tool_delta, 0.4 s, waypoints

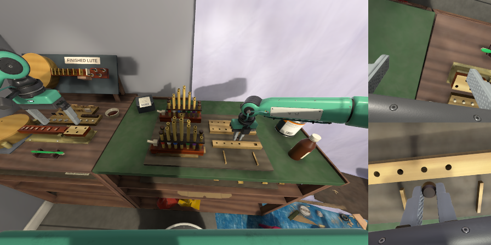R 285 522 420, 0 100 0, 100 0 3, 19. L -468 324 341, 0 100 0, -100 0 -1, 110. Base. Camera 1525, 0 70 72, 100 0 0

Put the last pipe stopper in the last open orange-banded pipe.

R479371413500500450481 L500501500500500500500 B500500500
